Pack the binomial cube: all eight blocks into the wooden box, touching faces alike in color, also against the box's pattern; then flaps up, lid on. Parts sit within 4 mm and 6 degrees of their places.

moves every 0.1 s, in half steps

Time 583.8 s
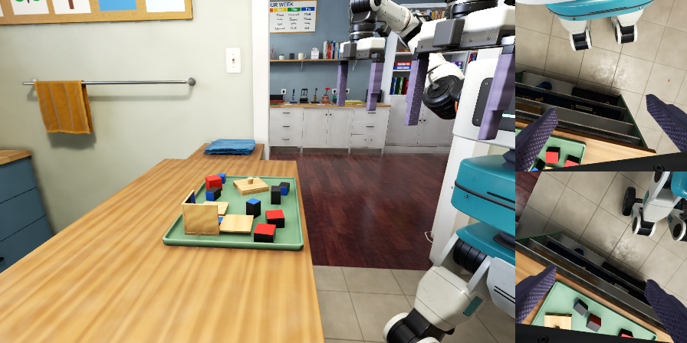C519 R569523449500600500530500405128e628468494 L580524366500600500530500405128e602470295

hold
B504500497
B516500489
B530499479
B544499470
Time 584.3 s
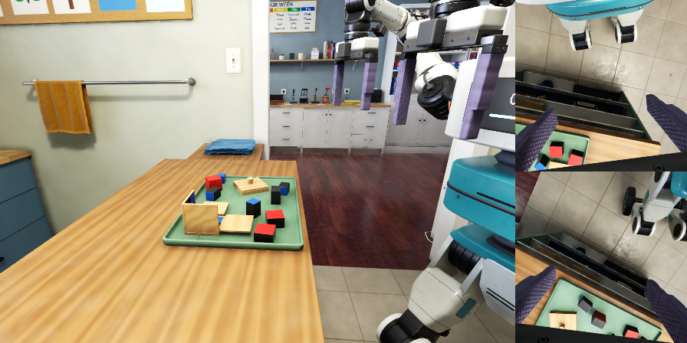C519 R564523450500600500526500403128e626468493 L571524367500600500526500403128e594470295

R496502501 B553499464
B557498461
B557498461
B552498464
B543499471
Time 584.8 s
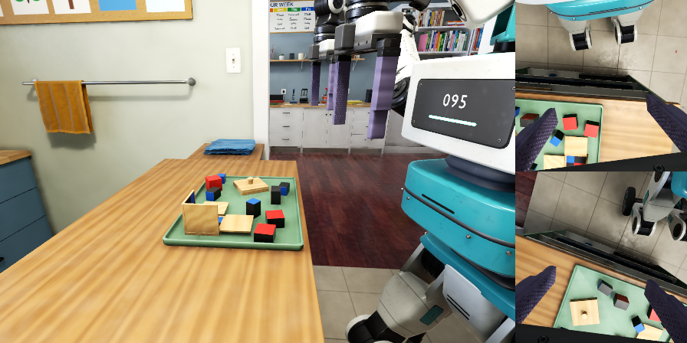C519 R546523455500600500512500401128e613468489 L540524371500600500512500401128e553470298

B530499479
B515499489
hold
hold
hold
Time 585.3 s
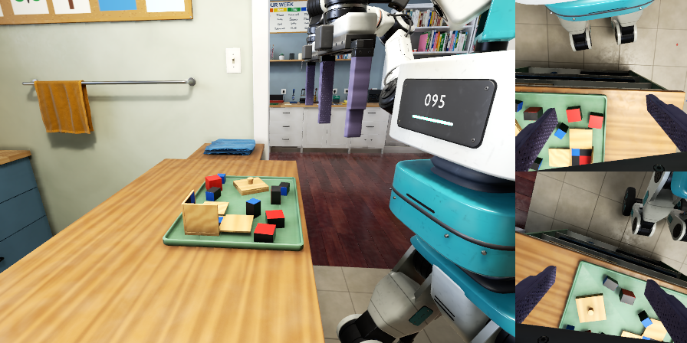C519 R543523457500600500509500400128e610468489 L535524373500600500509500400128e542470300

hold
hold
hold
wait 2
R496500503498500500500
R493502505494502503500
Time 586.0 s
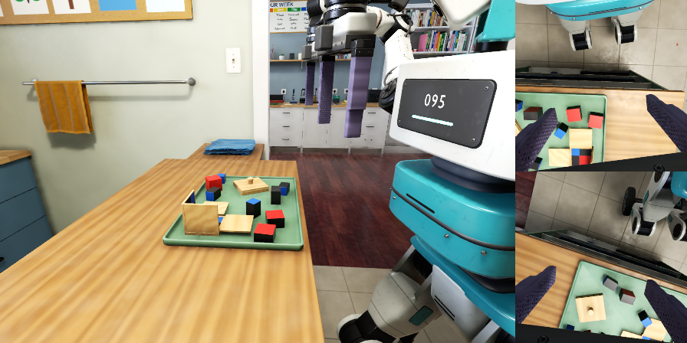C519 R542523457500600499509500400128e609468489 L535524373500600500509500400128e542470300

R488502510489504504500
R484504513485504505500
R478506516481504507500
R473510519479504508500e497548531
R467514522477504506500e490558536
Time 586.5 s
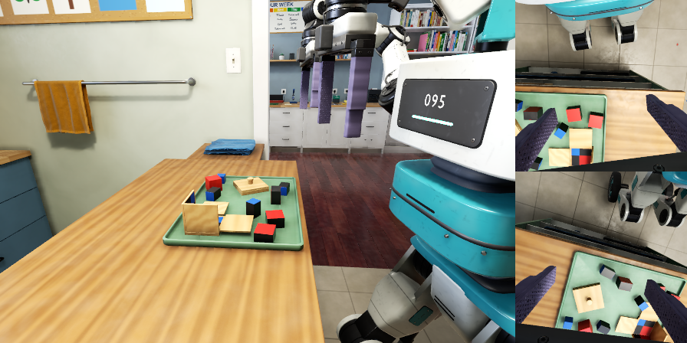C519 R537524461494599484506484401128e610477495 L535524373500600500509500400128e542470299

R463520522475504506500e486564535
R459528521473504507500e481568534
R452534518472502505500e473572533
R445542511472500505500e460574529
R442550504474498502500e451576524
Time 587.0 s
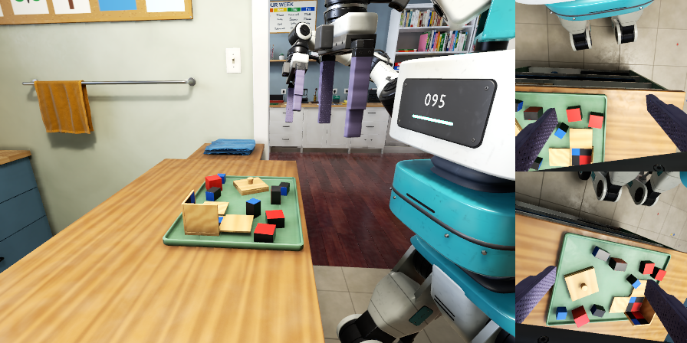C519 R525533466489590459506459409128e603496504 L535524373500600500509500400128e542470299

R438554494476494500500e440572518
R433556485480492499500e429568512
R429560476486490498500e420558505
R429560463489486498500
R430560455495484497500e409536487 Le500500500
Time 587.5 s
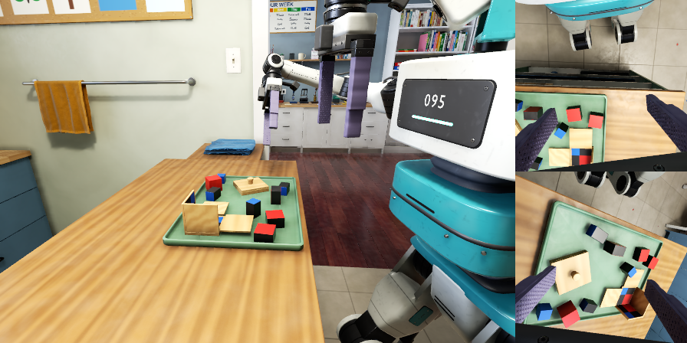C519 R507548461495581442513443419128e582514506 L535524373500600500509500400128e542470300

R431556453502482498500e408524481
R431548451508480499500e406508473
R437546452512480500500e409494467 Le500498500
R438538460518482501500e416482461 Le502500500
R442528469523484502500e424474456
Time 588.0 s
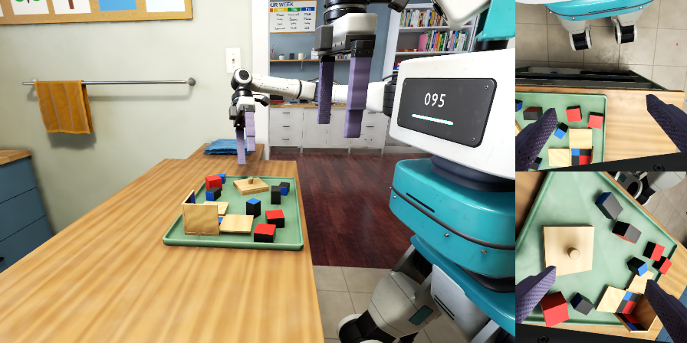C519 R488561448507585448527449418128e556515498 L535524373500600500509500400128e542470299

R443520477525484504500e429462453
R447512487527484506500e439460453
R449500497530486507500e447456452
R452492506532490509500e460452456
R455484512530492509500e469452459
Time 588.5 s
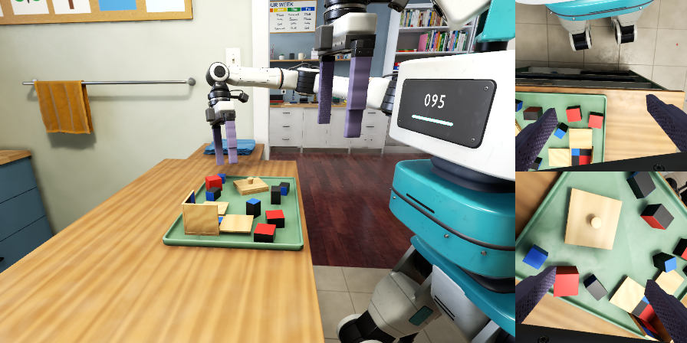C519 R474563445508596474540473413128e540504485 L535524373500600500509500400128e542470300

R458480517528492509500e477452461
R463476518526494510500e482458465
R468474517522496508500e487466470
R476476516517498507500e490472477
R482482513513498506500e493480483
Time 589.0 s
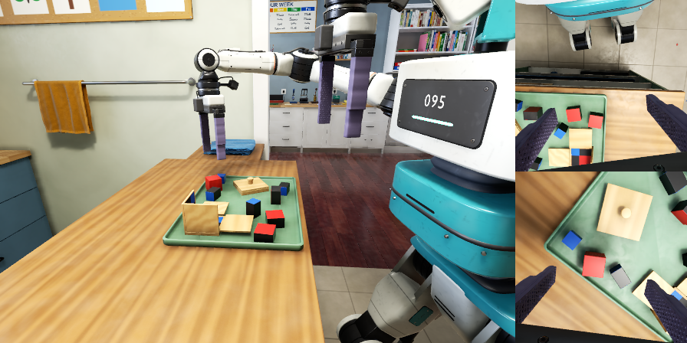C519 R465557450502600496546496411128e535493476 L535524373500600500509500400128e543470300

R487488508509498503500e498488488
R495494505504500501500
hold
hold
hold
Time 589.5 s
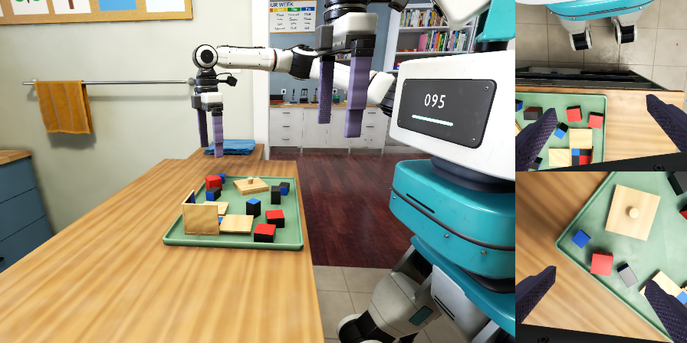C519 R463555451500600500546500411128e534491474 L535524373500600500509500400128e542470300

R500544498500500500460 L511500460
R500586498500500500460 L523500421
R502590498500500500460 L526500404
R500568500e497520505 L526500412
R500540500 L517500446
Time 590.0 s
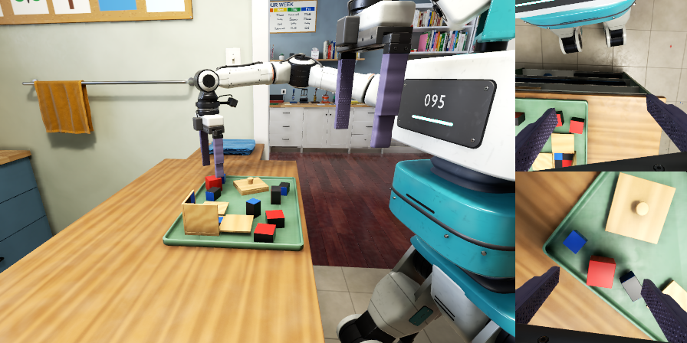C519 R463572451500600500546500411107e533498476 L540524355499600501509501400128e546472281

R500514500498500500460 L507500481
R500502500498500500462
L500500500
hold
R500498500
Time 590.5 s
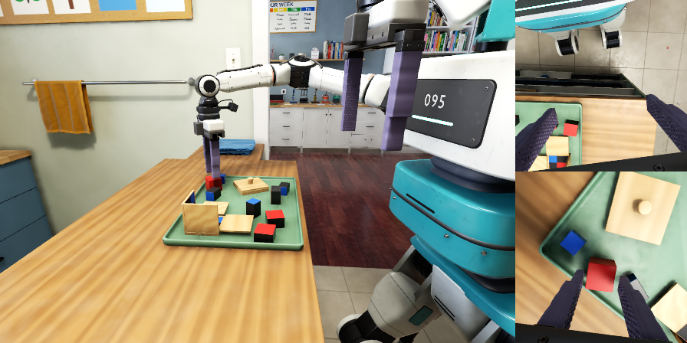C519 R463574451500600499546500411049e533498476 L541524353500600500509500400128e547473279

hold
hold
R500514500 L512500462
R500526502500498500500 L523500421e536516425
R500526500 L526500402e548522413
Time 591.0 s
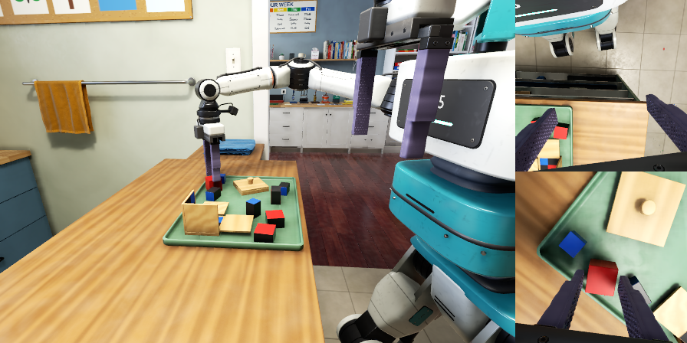C519 R463577451500600499547499412049e533500476 L544524342500600500509500400128e551475271

R500518500500500500488 L528500404e551526416
R500510500 L529500408e552532422
L526500412e553532432
R500500500 L515500445
L507500481
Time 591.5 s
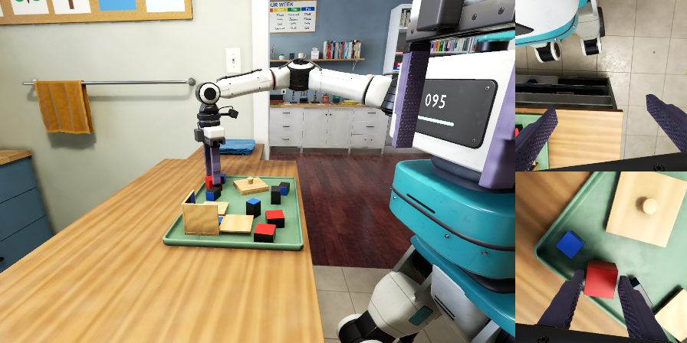C519 R463579451500600499547500412049e533501476 L550524322500600501509501400128e564482252

hold
hold
hold
hold
hold
hold
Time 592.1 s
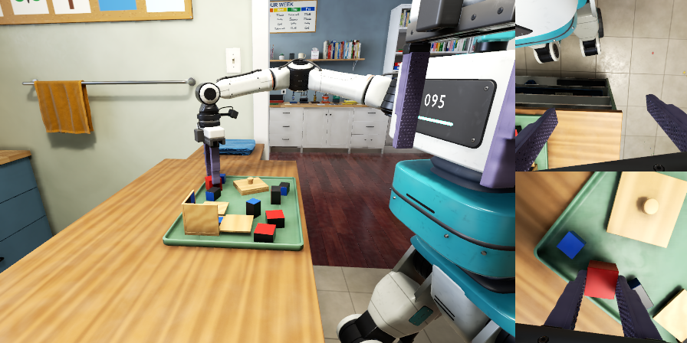C519 R463579451500600499547499412041e533501476 L550524322500600500509500400128e564482252

R500486500
R499470496500498500500
R501446482500484500500
R504430463502470500500
R506430442502464500500 L500500500
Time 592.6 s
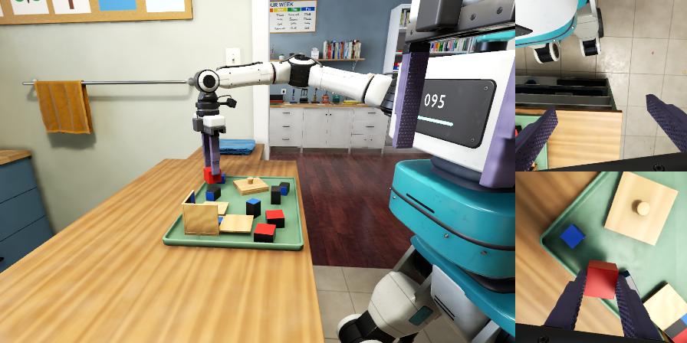C519 R463569447500600500557500418041e533497475 L550524322500600500509500400128e564482252

R508440428500462500500e489468469
R507454420500462500500e486472464
R508466415500462500500e483480462
R509478411500462500500e481486459
R509484409500462500500e481490457
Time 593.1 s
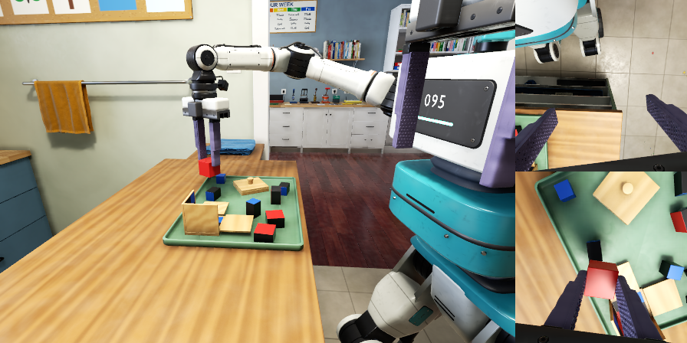C519 R466557425500600500582500443041e529490465 L550524322500600500509500400128e564482252

R509490407500464500500e478494451
R509496407498464498500e479496449
R509502407498462498500e479502447
R509506411500462500500e481502446
R507510424500464502500e484504452
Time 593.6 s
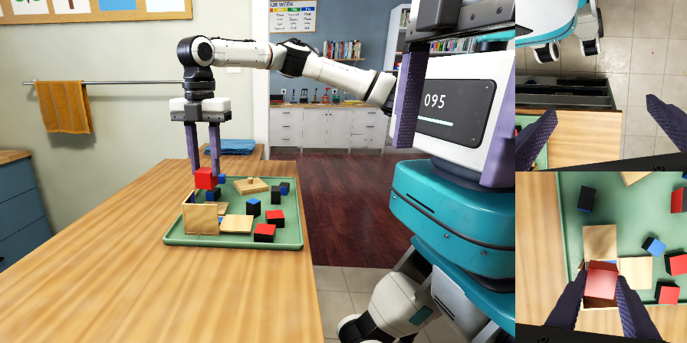C519 R468556400500600500597500476041e523490451 L550524322500600500509500400128e564482252

R506512438498466500500e487506462
R503510467498480500500
R500502490
hold
R500498500500500500500
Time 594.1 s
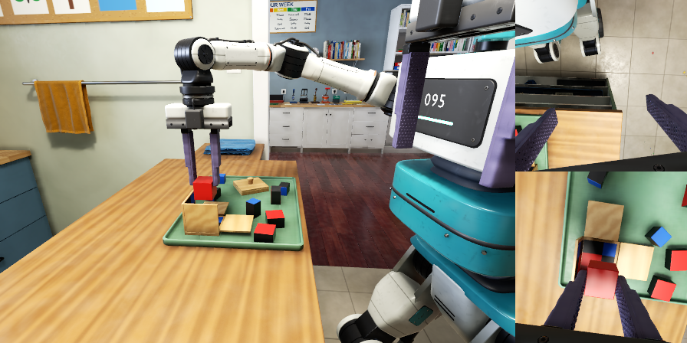C519 R469558392500600500600500491041e521490446 L550524322500600500509500400128e564482252

R500504500
R498532498
R496564499
R496578499498498500500
R498574498
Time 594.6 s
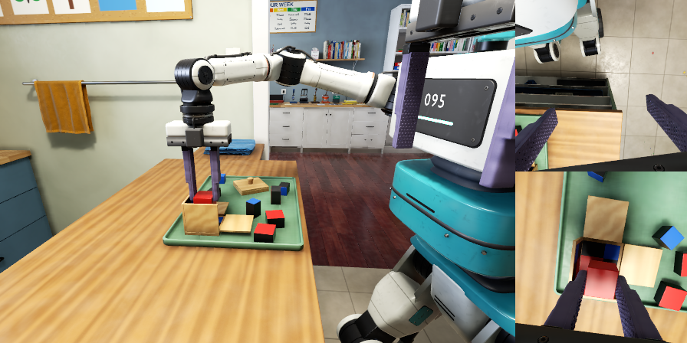C519 R468569391500600500600500492041e520496446 L550524322500600500509500400128e564482252

R498550498e496520501
R497526496e497506492
R495510495
R498506498500500500510
R500502500500500500505
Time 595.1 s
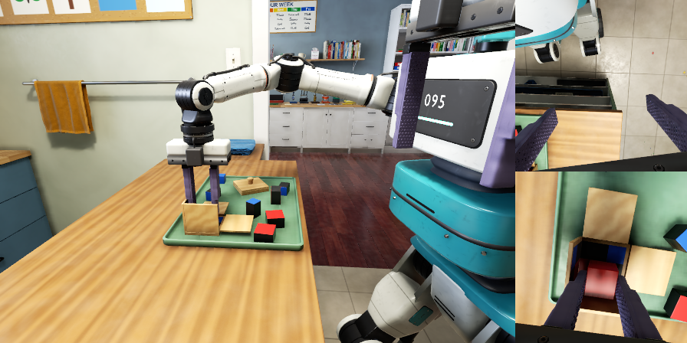C519 R467577391500600499600500492041e519499445 L550524322500600500509500400128e564482252

hold
hold
R500500500
hold
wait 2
R500484500
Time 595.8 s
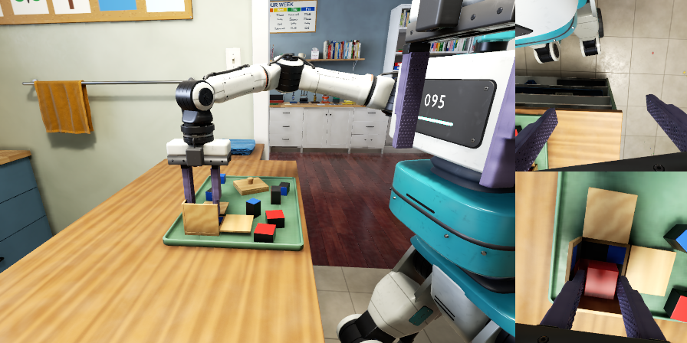C519 R467577391500600499600500492046e519499445 L550524322500600500509500400128e564482252

R505468503
R529464528
R556472553500500500494
R568482568e537476589
R572494569e543482586
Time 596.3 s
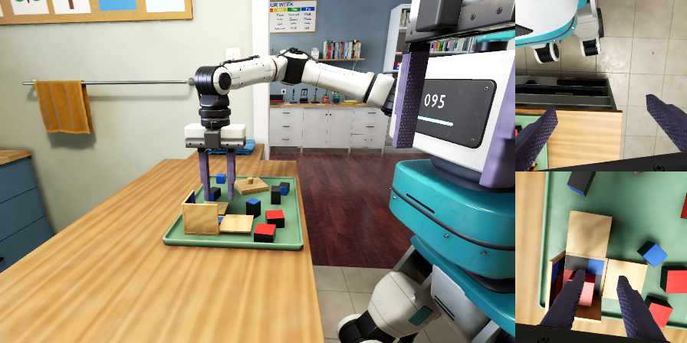C519 R477570400499600499600501492046e525494459 L550524322500600500509500400128e564482252

R574502569
R575504571502500498500
R575506571
R573510571
R573512571e562512569
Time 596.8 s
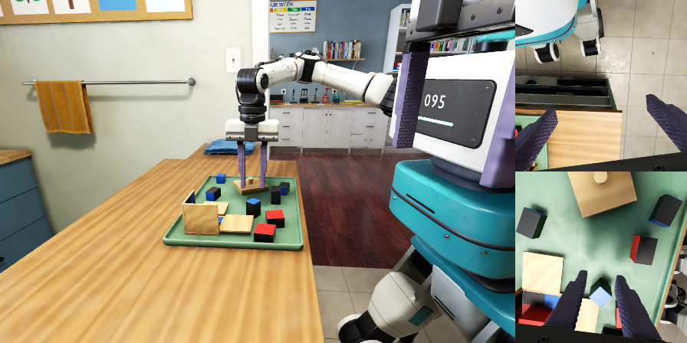C519 R497571419499600499600501492040e539495482 L550524322500600500509500400128e564482252

R570510567
R563510558
R550508546
R529504526502500498500
hold
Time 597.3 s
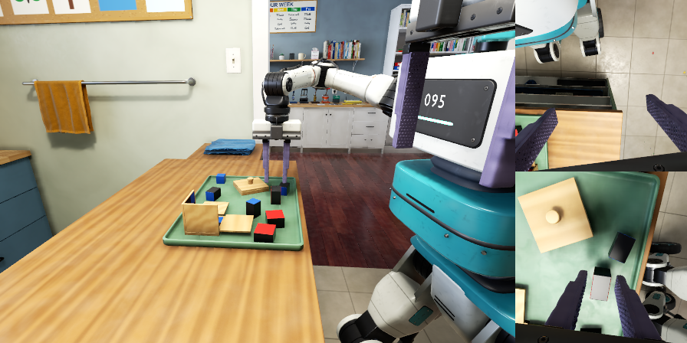C519 R512573433499600499600501492040e554500495 L550524322500600500509500400128e564482252

hold
hold
R500518500
R500534500
R500532500
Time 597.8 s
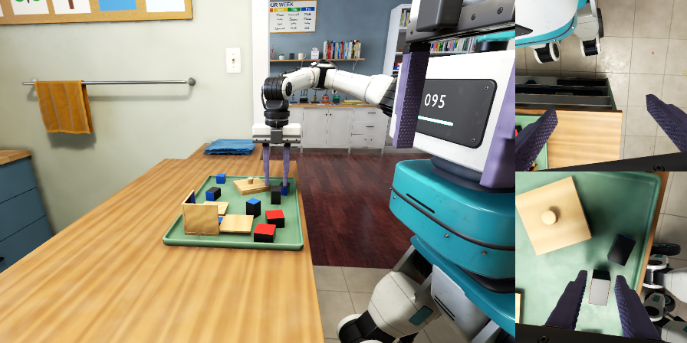C519 R512577433500600500600500492040e553501495 L550524322500600500509500400128e564482252

R500520500500502500500
hold
hold
R500500498500500500483
hold
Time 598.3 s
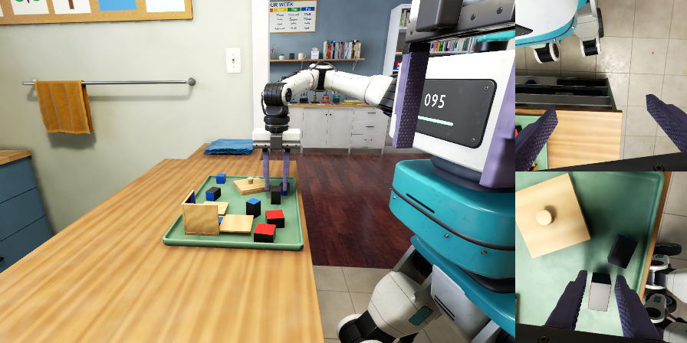C519 R512580433500600500600500491040e553502495 L550524322500600500509500400128e564482252

R500500500
hold
hold
hold
R500486500
R497468496
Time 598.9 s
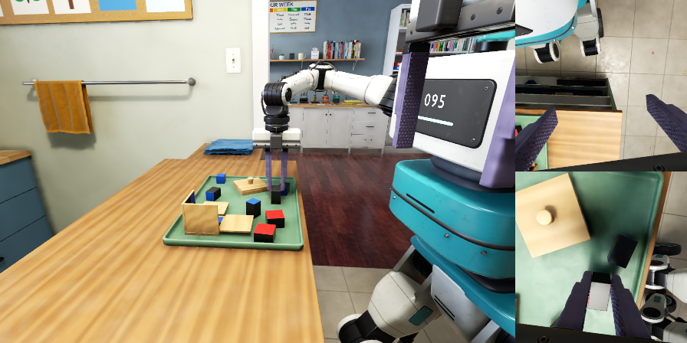C519 R512579433500600500600500491027e553502495 L550524322500600500509500400128e564482252

R483444483e485470482
R464428466e468456467
R449430450e451454448
R439446437
R431462430
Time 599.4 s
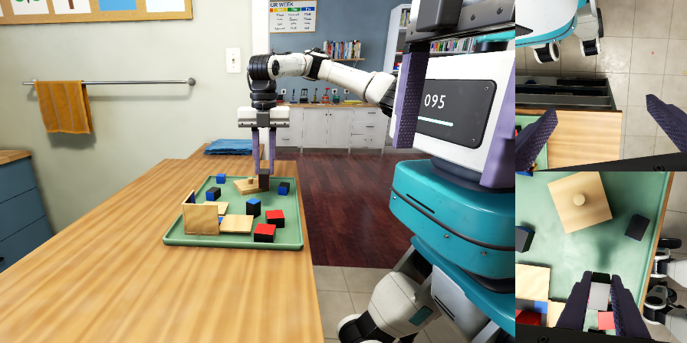C519 R502562422501600500600499491027e543492484 L550524322500600500509500400128e564482252

R427474429
R425482428
R427490427e449486415
R434500436
R449504452
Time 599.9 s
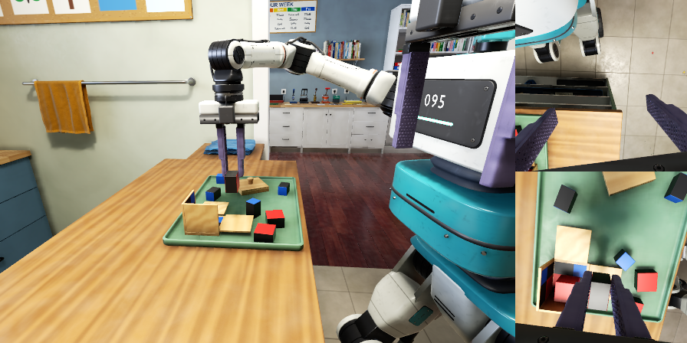C519 R482558403501600501600499491027e528488462 L550524322500600500509500400128e564482252

R471504474
hold
R498500500
hold
R500506500
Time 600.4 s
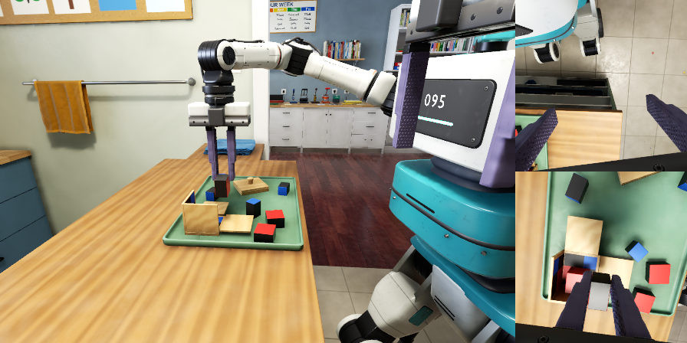C519 R479558399500600500600500491027e526489458 L550524322500600500509500400128e564482252

R498532500
R496558501
R496572499
R497568496e489526494
R495548497500500500500e493516493
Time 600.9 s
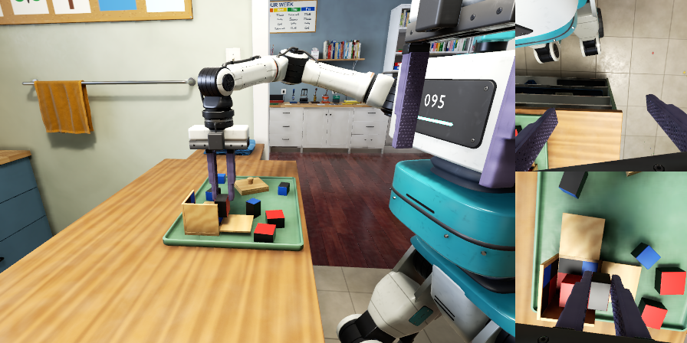C519 R478573399501600500600500491027e524495457 L550524322500600500509500400128e564482252

R494524499e495508495
R488510500
R484504501
R482500499
R482500499
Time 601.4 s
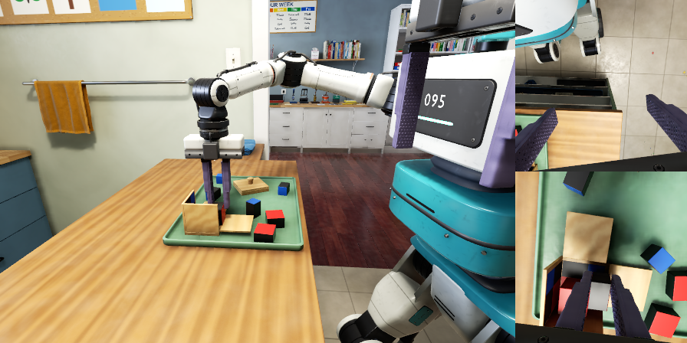C519 R474576399501600500600499491027e522497455 L550524322500600500509500400128e564482252

R488506500
R496512501500500500510
R500510500500500500505
hold
hold
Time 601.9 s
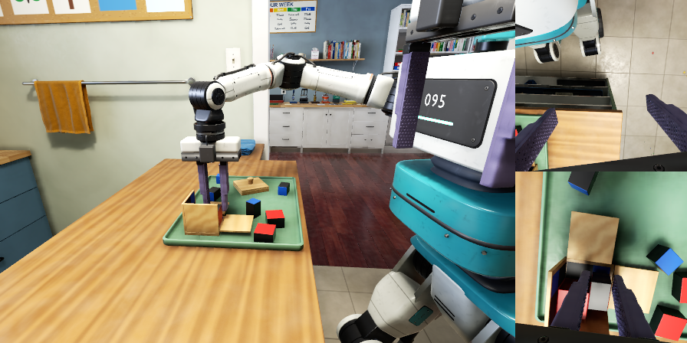C519 R473578399501600500600499491032e522498454 L550524322500600500509500400128e564482252

hold
hold
R500482500
R502462500502500500500
R518454501514498500500
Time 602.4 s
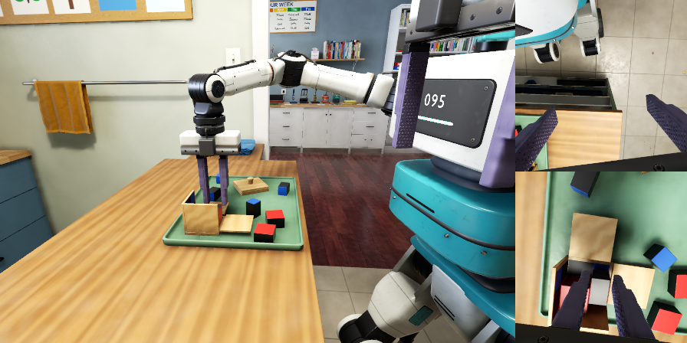C519 R473573399501600502600499491032e522496454 L550524322500600500509500400128e564482252

R536458500528494499522
R552470497535492500500e502454453
R560484496535492500500e502460449
R564498495535494500500
R564504495535494500500
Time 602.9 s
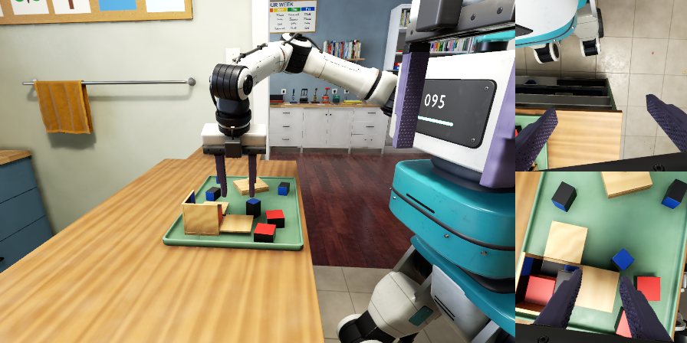C519 R489568398499594533600502498054e522487443 L550524322500600500509500400128e564482252

R562508496534492498500
R562512494534492498500
R562516494534494498500
R560516494535494500500
R550516496535494500500e503512420
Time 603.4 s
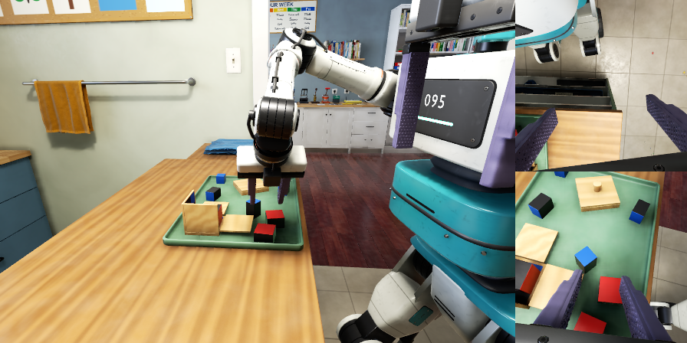C519 R505571396496579562600501506054e521487424 L550524322500600500509500400128e564482252

R538512498532494499500e505514424
R522506498520496499500
hold
hold
hold
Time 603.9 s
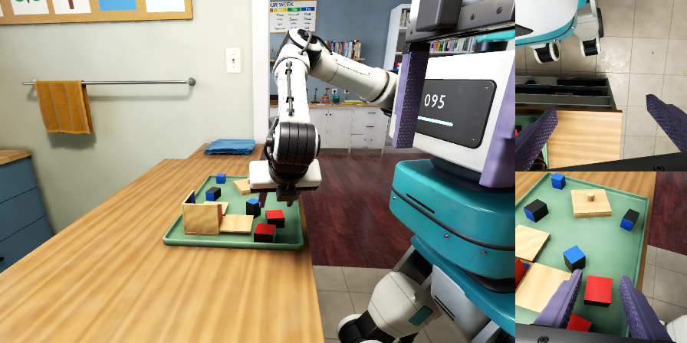C519 R509572396494571571600500508054e522489414 L550524322500600500509500400128e564482252

R500518500
R500538500
R500544500
R500540500
R500532500
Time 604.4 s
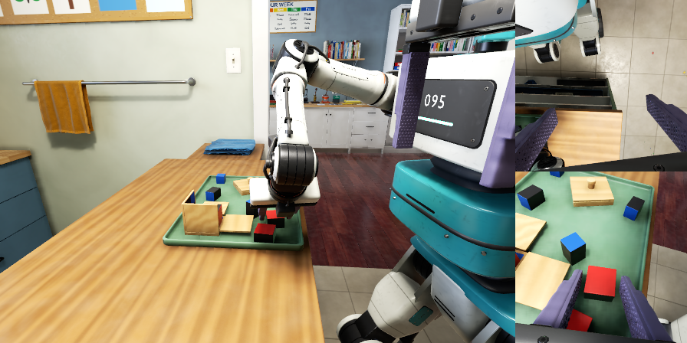C519 R509582396494571571600500508054e520495413 L550524322500600500509500400128e564482252

R500520500
R500508500
hold
R500502500
R500500500500500500483
R500500500
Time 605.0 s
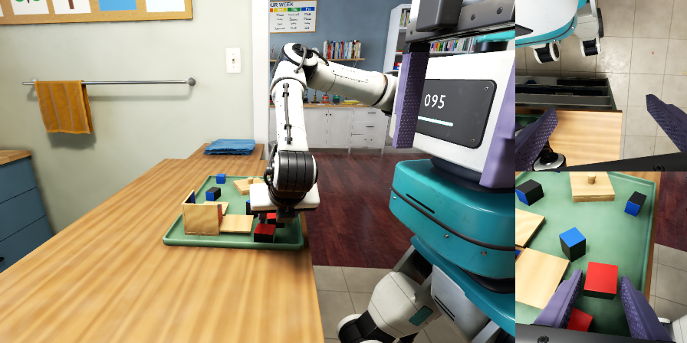C519 R509584396494571570600500508054e520497412 L550524322500600500509500400128e564482252

hold
hold
hold
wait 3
R500486500
R498472500498500498500
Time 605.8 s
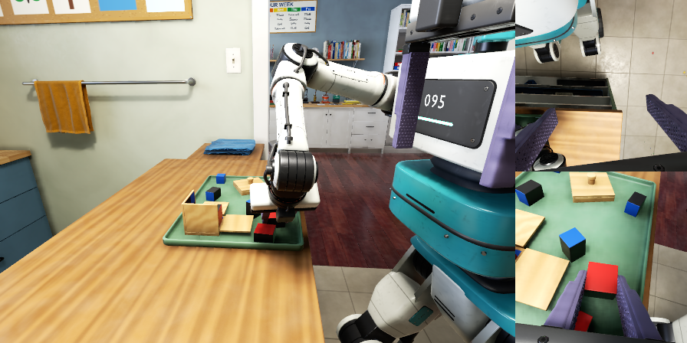C519 R509583396494571570600500508041e520496412 L550524322500600500509500400128e564482252

R496464499484502499500
R491462497470504501500e503452568
R488464498464504500500e506454584
R484464501463504498500e509466590
R478466502463504498500
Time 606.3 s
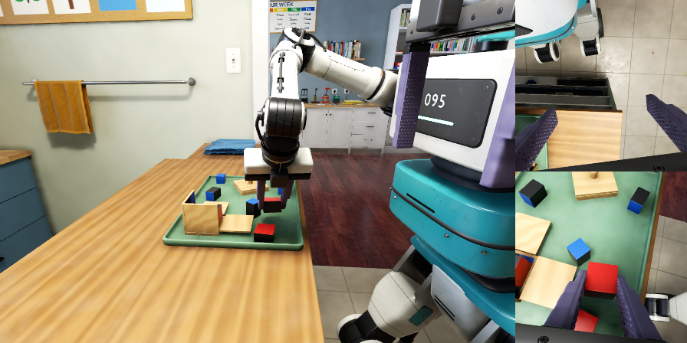C519 R506573396496587550600501505041e521486431 L550524322500600500509500400128e564482252

R474468504464504500500
R472472505464504500500
R470474505464502500500
R467478508464502500500
R463480510464504500500
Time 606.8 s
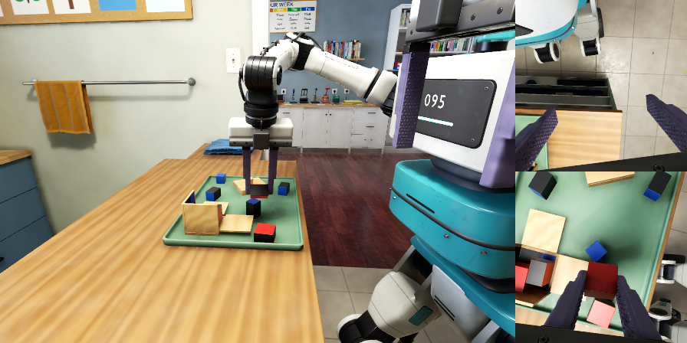C519 R498565397497599517600503502041e526486455 L550524322500600500509500400128e564482252

R461482511462504500500e527518577
R461486511462504500500
R461488511464504502500
R461490511464504502500
R459492509462504500500
